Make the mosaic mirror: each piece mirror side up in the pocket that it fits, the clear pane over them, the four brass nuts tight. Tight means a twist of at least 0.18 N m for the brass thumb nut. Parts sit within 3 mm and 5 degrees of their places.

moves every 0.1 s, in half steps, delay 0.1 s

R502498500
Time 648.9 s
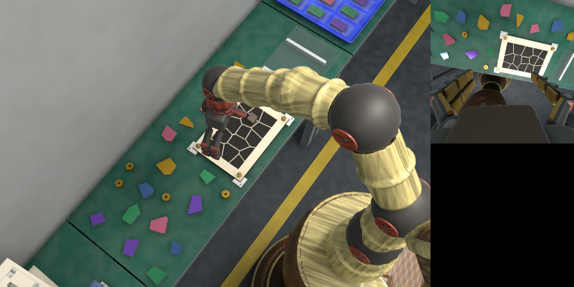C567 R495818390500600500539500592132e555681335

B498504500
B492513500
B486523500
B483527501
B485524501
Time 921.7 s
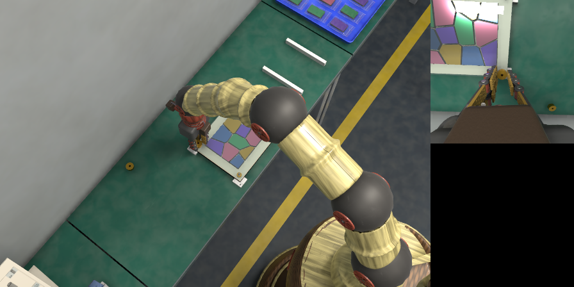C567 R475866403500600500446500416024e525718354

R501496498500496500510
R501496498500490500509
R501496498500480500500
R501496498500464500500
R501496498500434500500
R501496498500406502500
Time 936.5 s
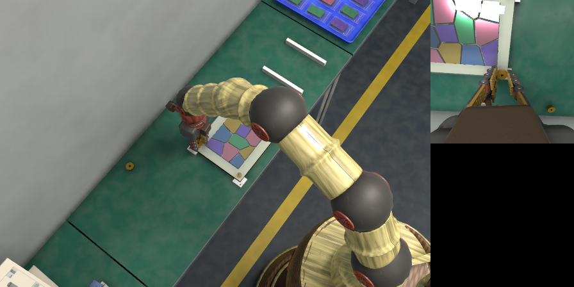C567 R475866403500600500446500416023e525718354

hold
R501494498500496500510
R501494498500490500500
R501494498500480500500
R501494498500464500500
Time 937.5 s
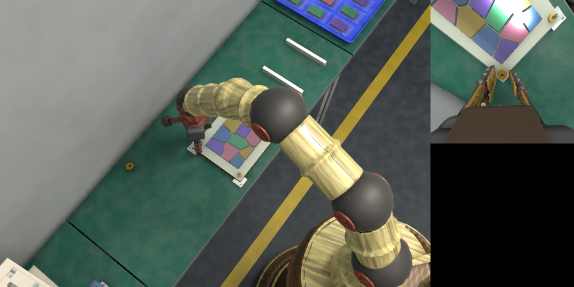C567 R475866404500600500520500402033e525718354

R503496497500396500500
R502496500500396500500
R501498498500396500500
R501496498498396500500
R501496498498394500500
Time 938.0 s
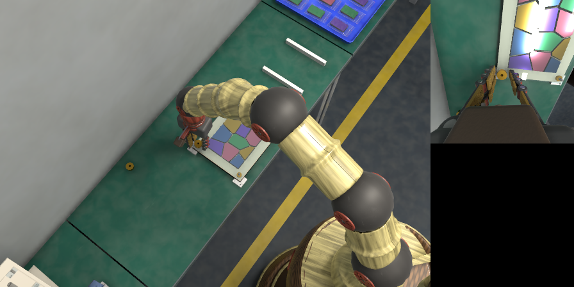C567 R475866403500600500592500461033e525718354

R502496500500394502500
R502498500500396502500
R502496500500396500500
R500496500500396500500
R500496498500396500500
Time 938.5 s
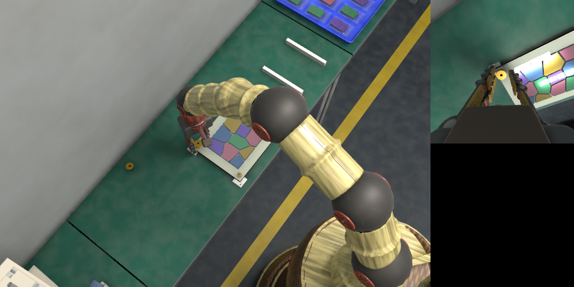C567 R475866404500600500583500555033e526718354

R500496498500396500500
R500496498500396500500
R501498498500396500500
R501498498500396502500
R501496496500396502500
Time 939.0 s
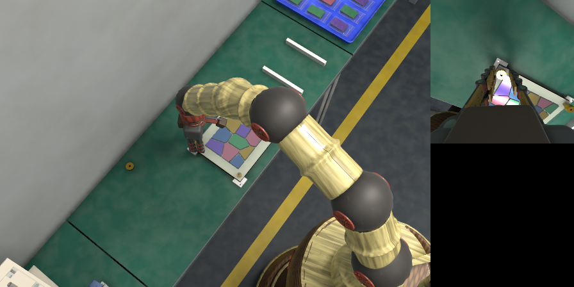C567 R475866404500600500501500600033e525719354

R499496496500396500500
R500496498500402500500
R500496498500438500500
R501496498
hold
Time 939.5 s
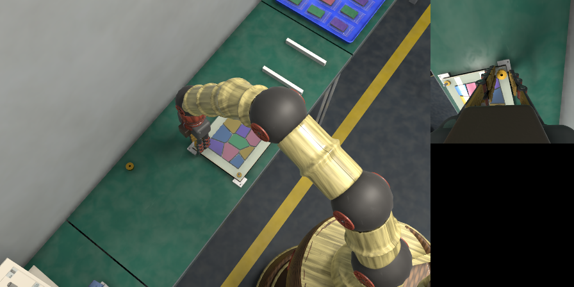C567 R475866404500600500432500573033e525719354

hold
R501496498500502500483
R501498498500504500500
R501498498500510500500
R501496498500520500500
R501496498500540500500
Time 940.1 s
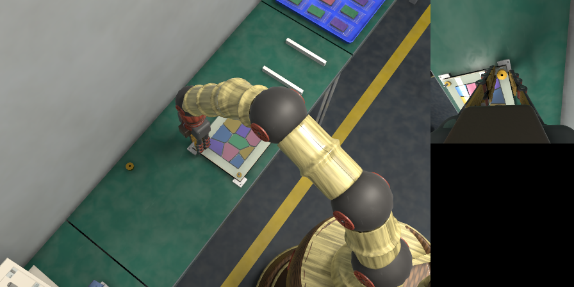C567 R475866404500600500434500575033e525719354

R502496500500560500500
R502496500502578500500
R502496500502592500500
R502496500502596500500
R502496500500596500490
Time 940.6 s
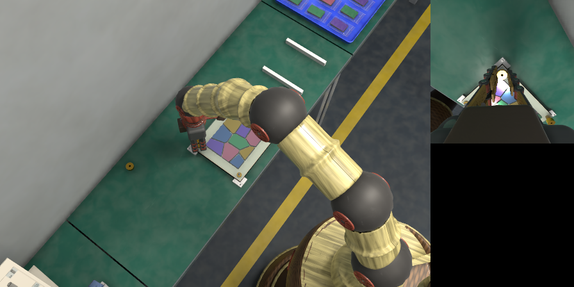C567 R475866404500600500489500599023e525719354

R502496500500596500500
R502496500500596500500
R504496499500596500500
R504496499502596500500
R504496499502596500500
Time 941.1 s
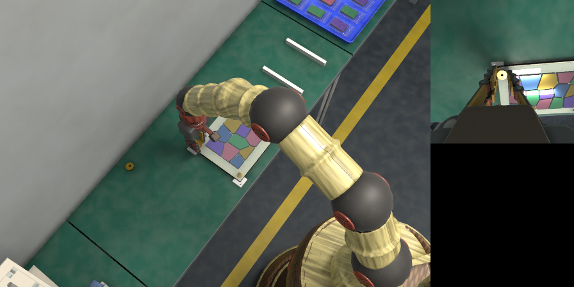C567 R475866404500600500571500571023e525719354

R504496499500596500500
R504496499500596498500
R503496497500596498500
R503496497501596498500
R503496497501594498500
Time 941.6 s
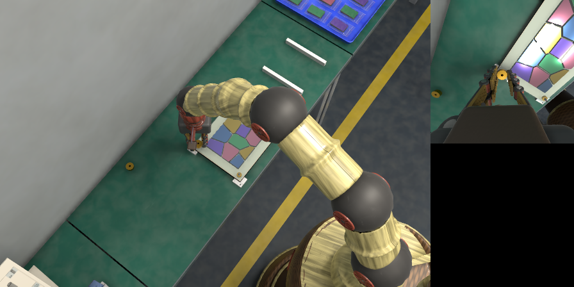C567 R475866403500600500599500489023e526718354

R503496497500584500500
R503496497500572500500
R503496497500556498500
R503496497500542498500
R503496497500526500500
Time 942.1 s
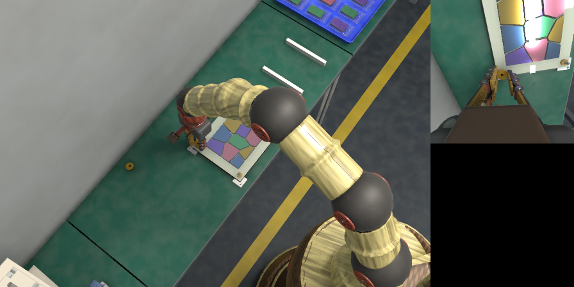C567 R475866403500600500569500427023e525718354

R504496499
hold
hold
R501496498500500500500
hold
hold
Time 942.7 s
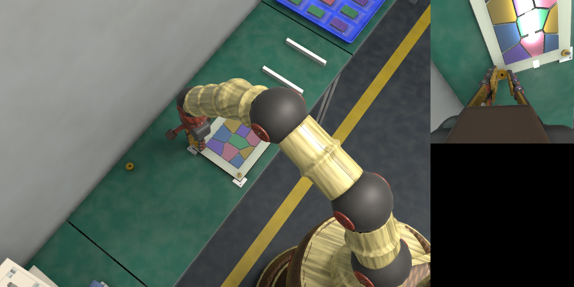C567 R475866403499600500560500420023e526718354

hold
hold
hold
hold
hold
R501496498500500500514
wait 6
